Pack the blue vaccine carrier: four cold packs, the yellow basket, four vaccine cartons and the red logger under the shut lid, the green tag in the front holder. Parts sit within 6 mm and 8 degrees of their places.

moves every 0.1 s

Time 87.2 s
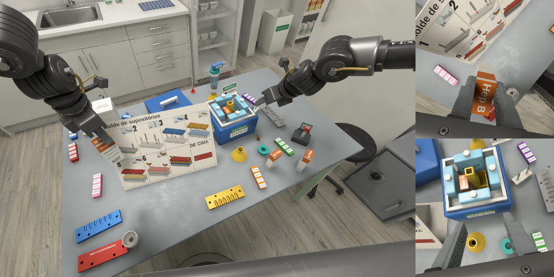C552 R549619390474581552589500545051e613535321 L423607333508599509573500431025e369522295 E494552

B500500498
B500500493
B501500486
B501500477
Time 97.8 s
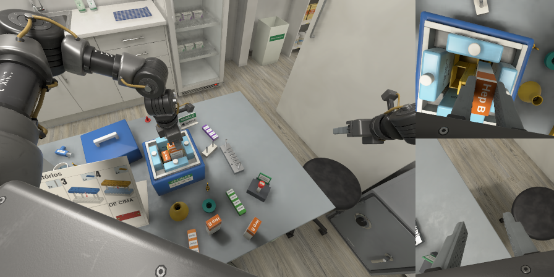C552 R610620353498581558600500503051e640535264 L467645355510599504539500408025e407546347 E519552

L500510500
L500509499
L502507500
L503507500
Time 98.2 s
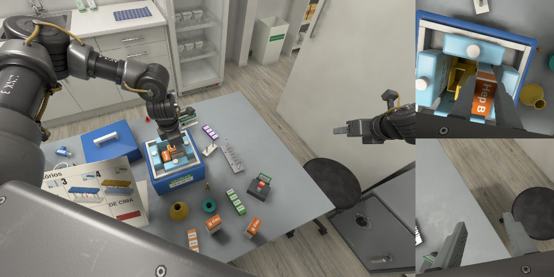C552 R610620353498581558600500503051e640535264 L468648355510599504539500408025e408549348 E519552

L503507500
L501508500
L500510501
L499512501
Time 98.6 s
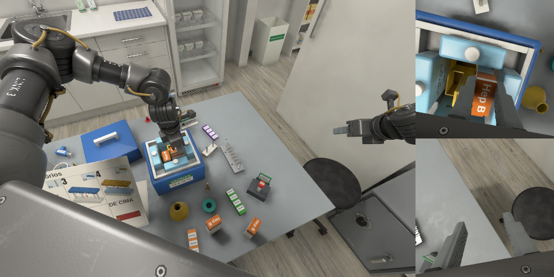C552 R610620353498581558600500503051e640535264 L468652356510599504539500408025e409551348 E519552

L499513501
L499514501
L500514501
L500514500
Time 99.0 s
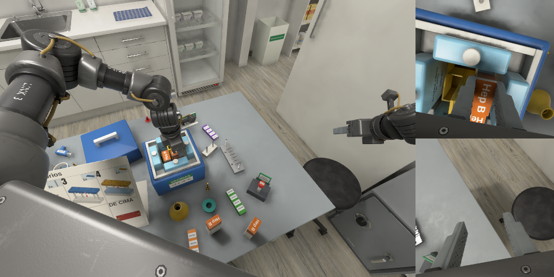C552 R610620353498581558600500503051e640535264 L468658356510599504539500408025e410556348 E519552

L500512500
L500511500
hold
hold
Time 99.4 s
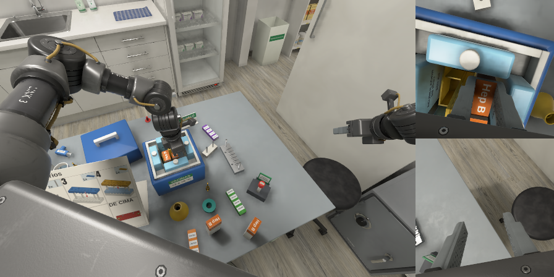C552 R610620353498581558600500503051e640535264 L468662356510599504539500408025e411558348 E519552

hold
L499500501499500500504
hold
L500500500
hold
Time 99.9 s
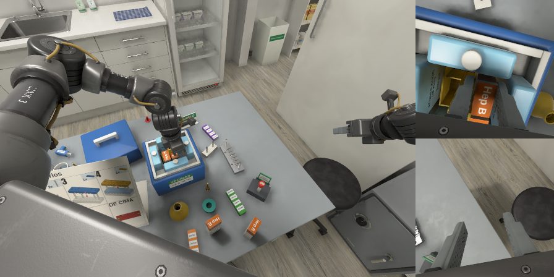C552 R610620353498581558600500503051e640535264 L468662356510599503539499408029e411558348 E519552

L500496499
L500489500501500500500
L500477500
Re500500499 L500464500e495474499
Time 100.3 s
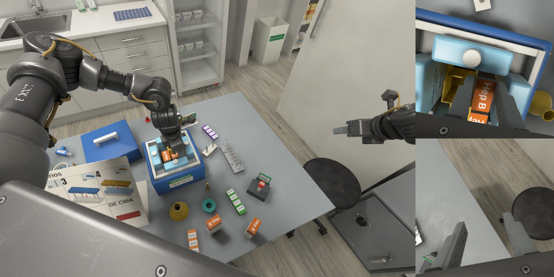C552 R610620353498581558600500503051e640535264 L468657356510599504539500408029e410556348 E519552

L501459498500498500500e496469499
L503462494500495500500
L506473488500491500540
L510489482500486500540
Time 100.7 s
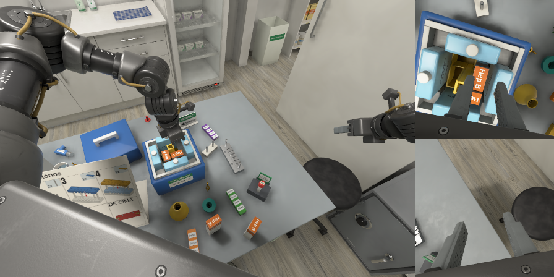C552 R610619353498581558600500503051e640535264 L469642354510599505545500411029e408544348 E519552

L513500478500483500540
L513505476500481500530
L513506475500481500500
L513506475499480500500
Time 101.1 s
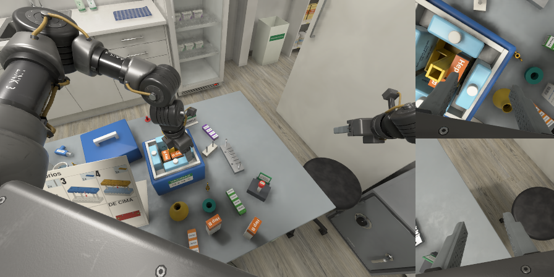C552 R610619353498581558600500503051e640535264 L474642344508599508567500426070e416546350 E519552

L513506475499480500500
L513506475500481500500
L513506475500481500500
Re500500500 L513506475500481500500e535504503
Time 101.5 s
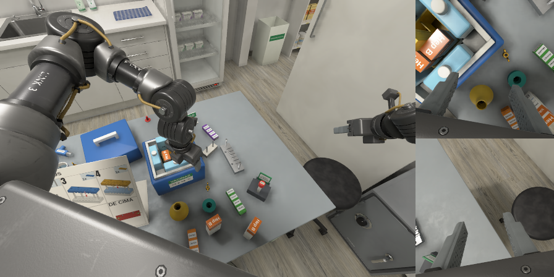C552 R610619353498581558600500503051e640535264 L480645334506599509585500447070e428549352 E519552

L513506475500480500500e538504502
L513506475500480500500e538506501
L512506475500481500500e538506499
L513506475500481500500
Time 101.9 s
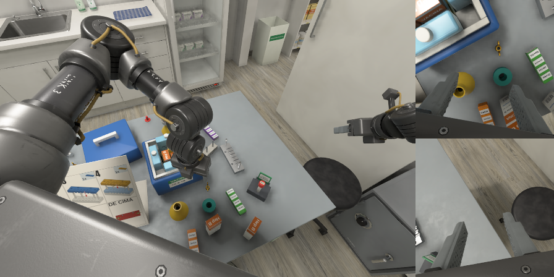C552 R610619353498581558600500503051e640535264 L485648324503599511596500472070e443551352 E519552

Re500501500 L513506474500480500500e543502494
Re500502500 L513506475500480500500e546496492
L513506475500480500500e545497490
L513506475499481500500e539502489
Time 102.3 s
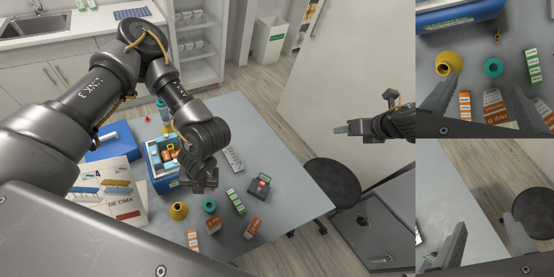C552 R610619353498581558600500503051e640535264 L491650313500599511600500500070e462551349 E519552

L513506474499481500500e537506487
L512506475500480500500e536509486
L512505475500480500500
L512507474500481500500
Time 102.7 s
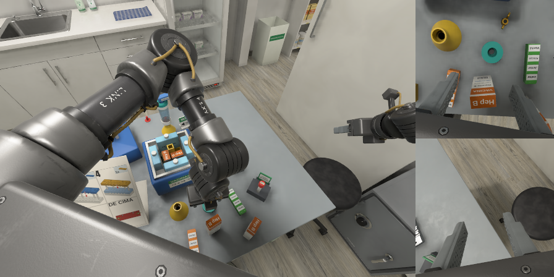C552 R610619353498581558600500503051e640535264 L496653303497599511596500528070e477554343 E519552

L513505475500482500500
L511504479500484500500
L508504484500487500500
L505503489500491500500
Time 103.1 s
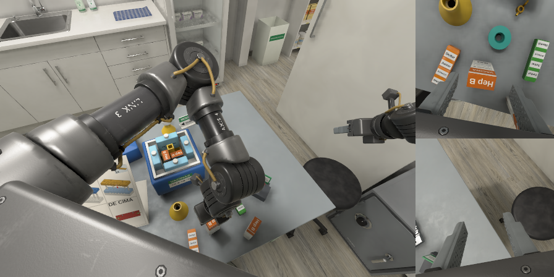C552 R610619353498581558600500503051e640535264 L501655294495599510587500549070e487558338 E519552

L502501494500495499500
L501500498
L500500499
hold
hold
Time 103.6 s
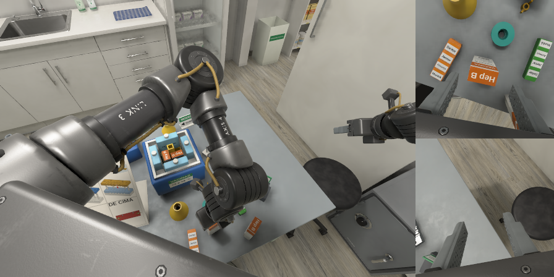C552 R610619353498581558600500503051e640535264 L502655292495599509585499553070e489559336 E519552

L500506499500500501497
L500512498
L500518498499501501500
L500520499499501500497
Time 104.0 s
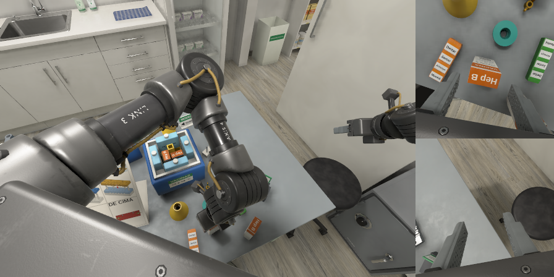C552 R610619353498581558600500503051e640535264 L502659292494599509585501552067e489563336 E519552

L499520500
L498517502500500500497
L498512502
L498508502500500500497
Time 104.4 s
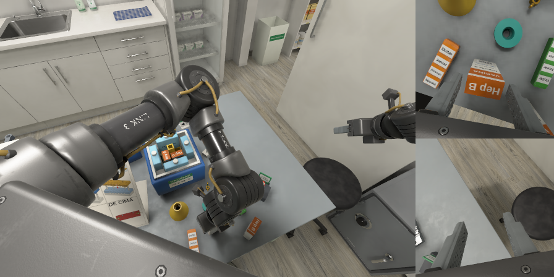C552 R610619353498581558600500503051e640535264 L501666292494599509585501552061e487569336 E519552

hold
L500501500
hold
L500500500500500500497
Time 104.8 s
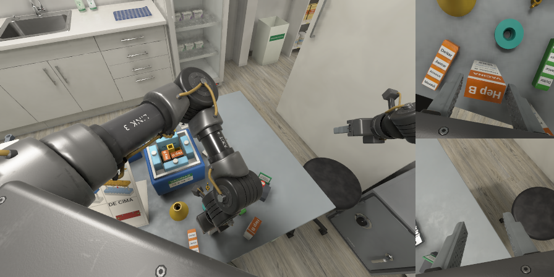C552 R610619353498581558600500503051e640535264 L501668292494599508585501552058e486570336 E519552

hold
L500500500500500500497
hold
L500500500500500500497
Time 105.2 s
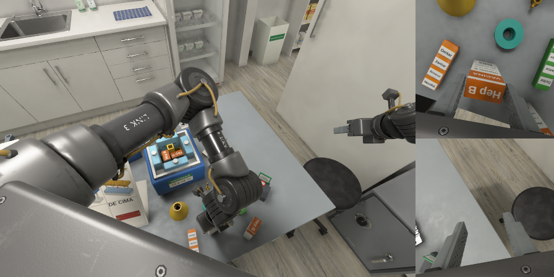C552 R610619353498581558600500503051e640535264 L501668292494599508585501552052e486570336 E519552

hold
L500500500500500500497
hold
L500499500500500500497
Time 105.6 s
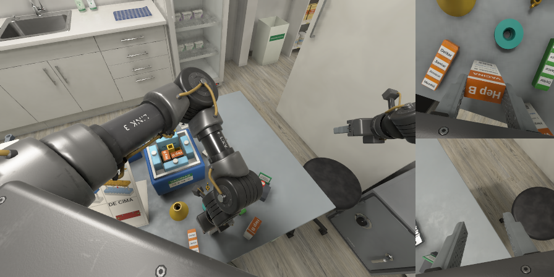C552 R610619353498581558600500503051e640535264 L501668292494599508585501552047e486570336 E519552

hold
hold
hold
L499493500
L499483500
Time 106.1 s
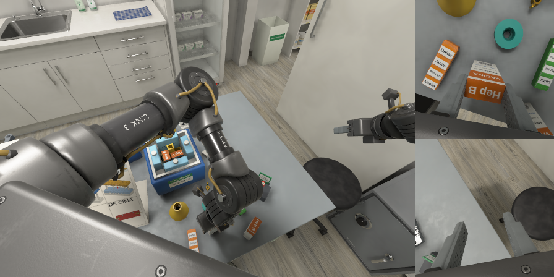C552 R610619353498581558600500503051e640535264 L501667292494599508585501552047e486569336 E519552

L499468502e504467504
L498456504e503455504
Re500500500 L495449508500501501500e500438504
L491448513e491435504
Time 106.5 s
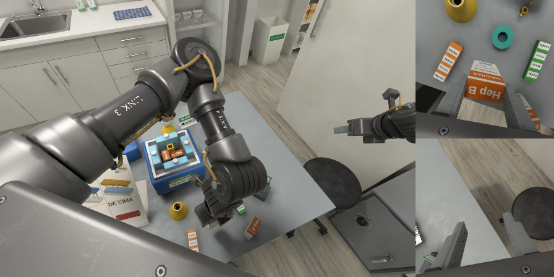C552 R610619353498581558600500503051e640535264 L500650294494599509586501552047e487551338 E519552

L487449520500502500500e475440509
L482453525499502500500e459450514
L479457531499503500500e449455514
L476462534500503500500
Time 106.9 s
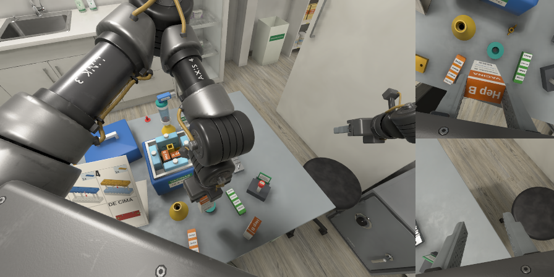C552 R610619353498581558600500503051e640535264 L493630304494599508587501549047e473529342 E519552

L475466537500503500500
L474469539500503500500
L472477542500503500500
L469484545500503500500
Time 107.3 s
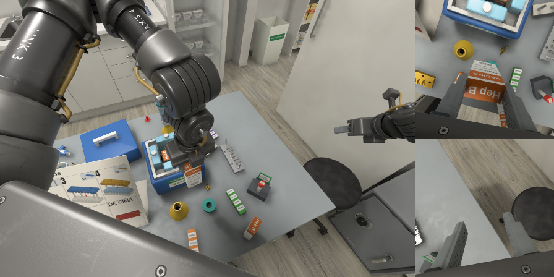C552 R610619353498581558600500503051e640535264 L483618320495599509589501545047e445518346 E519552

L468493547500502500500
L468499547501502500500e444504499
L468504546501503500500e450508497
L468505546e454509495
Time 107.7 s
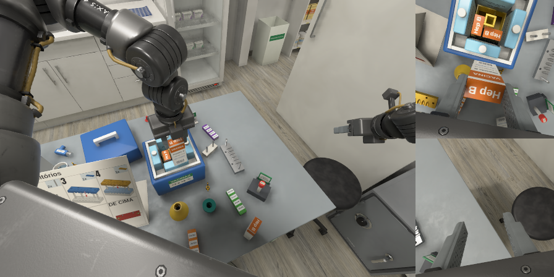C552 R610619353498581558600500503051e640535264 L470617339495600509591501542047e421520345 E519552

L468508546500502500500
L469509545501502500500
L472509541501502500500
L476508536
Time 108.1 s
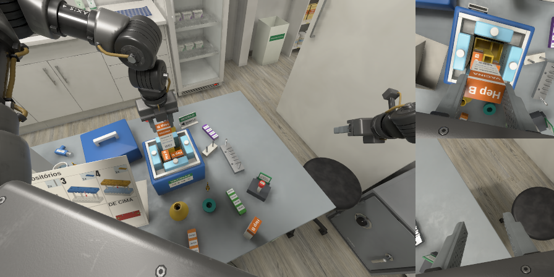C552 R610619353498581558600500503051e640535264 L457620357496600509592500540047e406525343 E519552

L484506525
L491503515501501501500
L496501507
hold
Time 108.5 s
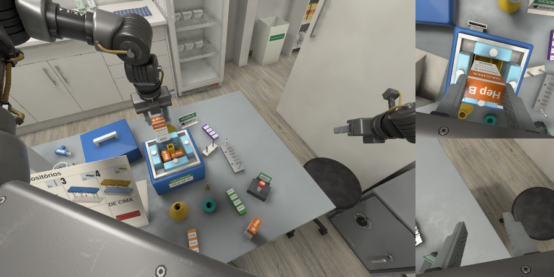C552 R610619353498581558600500503051e640535264 L452622365495599509592501539047e402527343 E519552

hold
hold
L501503498
L502506497499500500500
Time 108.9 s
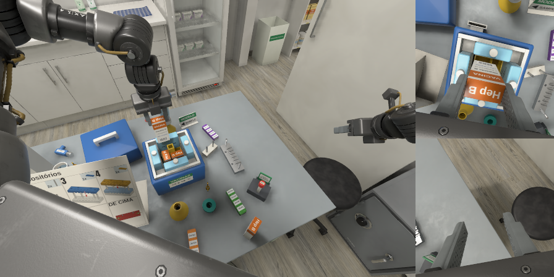C552 R610619353498581558600500503051e640535264 L452623364495599509592501539047e403528343 E519552

L502510498
L503513500499500501500
L503518501
L503522500499500501500e510511506
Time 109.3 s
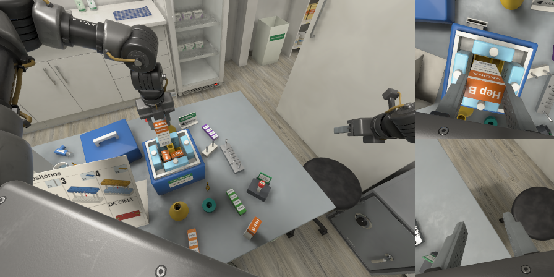C552 R610619353498581558600500503051e640535264 L453629364494600508592502539047e405531345 E519552

L502526499499500501500e510513506
L501527498
L500527498
L500523499
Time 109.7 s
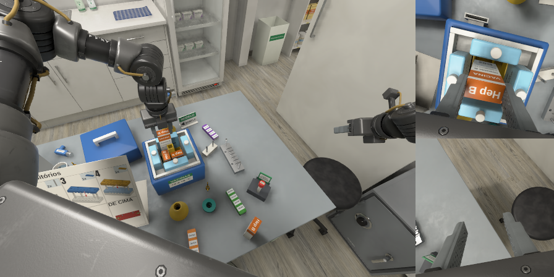C552 R610619353498581558600500503051e640535264 L453640364493600507592504539047e408537347 E519552

L500519500
L500515500
L500510500e499513501
L500508500e496514500
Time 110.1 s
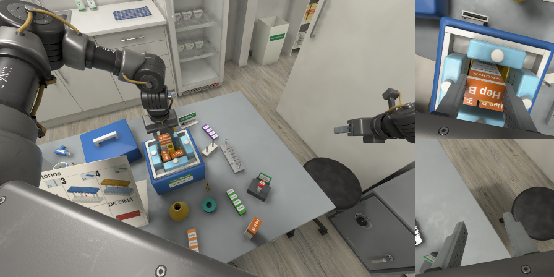C552 R610619353498581558600500503051e640535264 L453646364493600507592504539047e409543348 E519552

L498507500
L497507500
L497507500
L499508500
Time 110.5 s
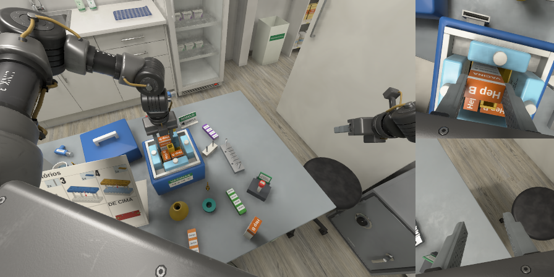C552 R610618353498581558600500503051e640534264 L452648364493600507592504539047e408546348 E519552

L500510500
L501512500
L500514500
L500514500
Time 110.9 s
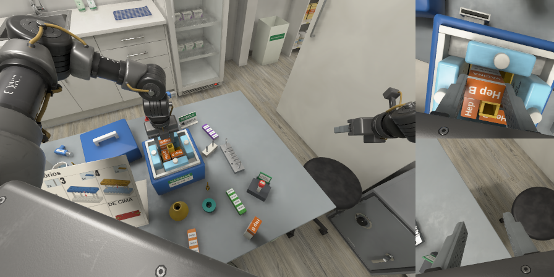C552 R610618353498581558600500503051e640535264 L452653364493600507592504539047e408549348 E519552

L500514500
L500514500
L500512500
L500509500
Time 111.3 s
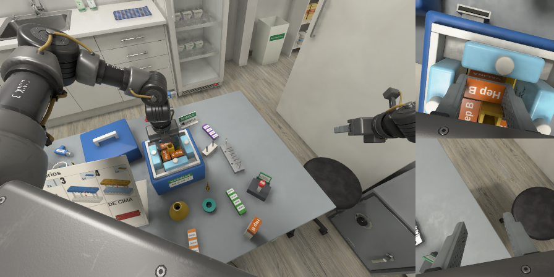C552 R610618353498581558600500503051e640535264 L453659364493600507592504539047e410553348 E519552

L500505500
hold
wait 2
L500500500500500500505
hold
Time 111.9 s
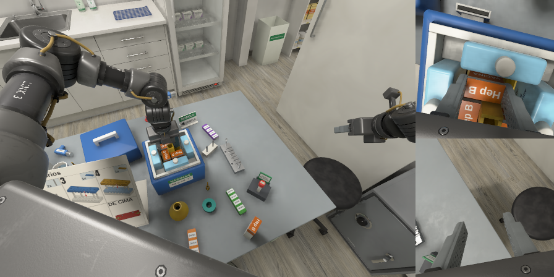C552 R610618353498581558600500503051e640535264 L453660364493600507592503539047e410554348 E519552

hold
hold
L500495500
L500488499
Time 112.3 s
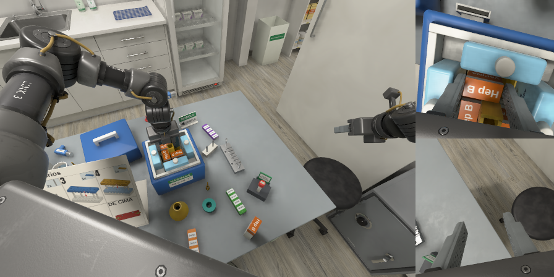C552 R610618353498581558600500503051e640535264 L453659364493600507592504539052e410554348 E519552

L501476499
L501464499e494475498
L502459498500502500500e497470498
L505461495501506501500
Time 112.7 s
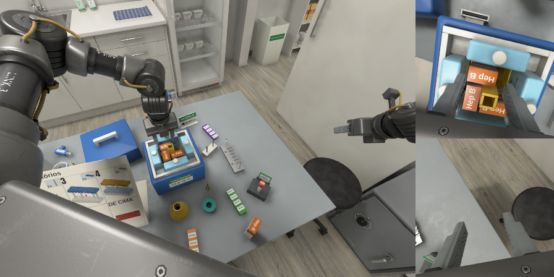C552 R610619353498581558600500503051e640535264 L453647364494600508593503538052e408545347 E519552

L510474491502510501518
L516489487502515501500
L520500484503518501500
L521504483504520500500
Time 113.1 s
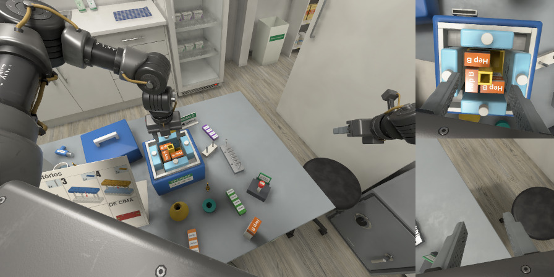C552 R610620353498581558600500503051e640535264 L459641359494599512598503519070e411541348 E519552

L521504482504520500500
L521504481504520500500
L521504482504520500500
L521504482503519499500
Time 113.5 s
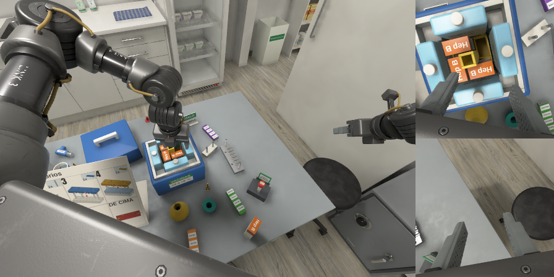C552 R610620353498581558600500503051e640535264 L468643352499598519600503491070e418543350 E519552

L522504482503519499500e520502503
L522504482503520499500
L522504482504520498500
L522503482504519498500
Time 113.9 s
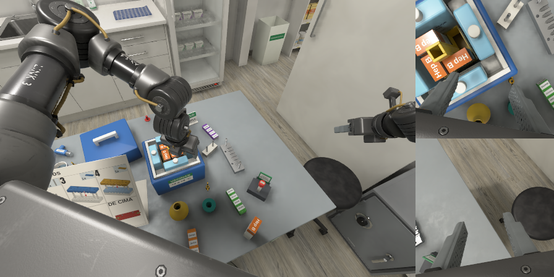C552 R610618353498581558600500503051e640534264 L477643344506597523593503463070e426543351 E519552

L522504481503519498500
L522504482503520497500
L522504481503520497500
L522504481503520497500
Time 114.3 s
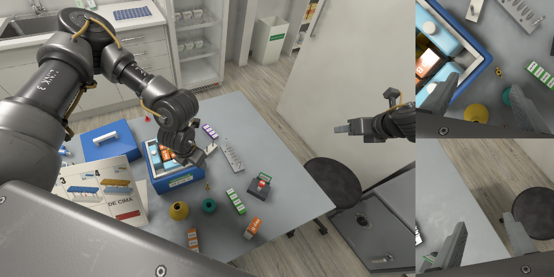C552 R610618353498581558600500503051e640535264 L486645337516595525579502439070e432548352 E519552

L522503481502520497500
L522504480502520497500
L522504480502519497500
L522504480502519496500e506513500
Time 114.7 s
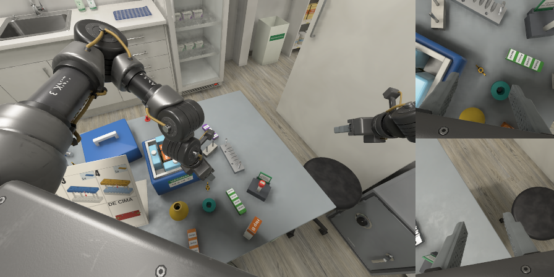C552 R610618353498581558600500503051e640535264 L495647329527594522559502419070e437553352 E519552

L522503481502520496500e504512499
L522504480501520496500
L522504480501519496500
L522503479501519496500
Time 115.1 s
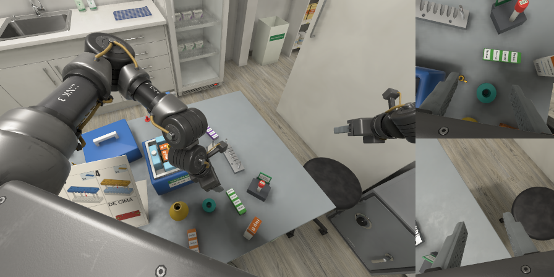C552 R610619353498581558600500503051e640535264 L505649321537592515534501406070e439560352 E519552

L521503479501520496500
L522503479500520496500
L521504479500520495500
L521503479499520495500
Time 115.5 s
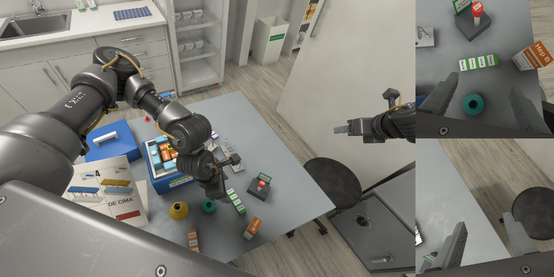C552 R610619353498581558600500503051e640535264 L514650312545589504506501400070e440567351 E519552

L520503479499519496500e505513497
L521503478499520496500e510510497
L521504478499520496500e511510497
L521504478499520496500
